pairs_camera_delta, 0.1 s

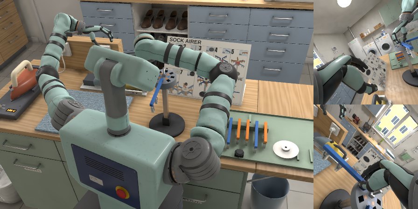R -22 -144 1253, 1 71 71, 29 -68 67, 7, tips 13 30 104, 19 50 105, 5 50 105. L -238 -282 1410, 54 77 34, -83 54 12, 48, tips 13 -9 104, 18 -70 105, 3 -70 105. Base. Camera 1879, -7 -77 -64

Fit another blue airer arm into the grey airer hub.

R: position x=+1 y=+9 z=+8 rotation rx=+0.0 ry=+0.0 rz=+0.0 grip=-7 thumb thumb_x=+3 thumb_y=+18 thumb_z=-7 index index_x=-1 index_y=-10 index_z=-4 middle middle_x=+0 middle_y=-8 middle_z=-3 | L: position x=+0 y=+0 z=+0 grip=+1 thumb thumb_x=+0 thumb_y=+0 thumb_z=+0 index index_x=+0 index_y=+0 index_z=+0 middle middle_x=+0 middle_y=+0 middle_z=+0
